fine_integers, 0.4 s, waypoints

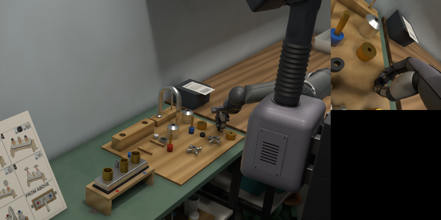R 382 -481 25, 0 0 -100, 66 -75 0, 13, tips 13 27 105, 20 54 105, 5 52 105, -8 34 53. Base. Camera -210 1127 928, 41 -79 -45, -87 -49 7
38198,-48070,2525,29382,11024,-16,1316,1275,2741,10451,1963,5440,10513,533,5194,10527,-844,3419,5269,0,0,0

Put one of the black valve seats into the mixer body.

39592,-39663,5668,29444,10945,50,21,1349,3621,10204,1892,4920,10363,521,4695,10351,-843,3421,4937,-24,10,0
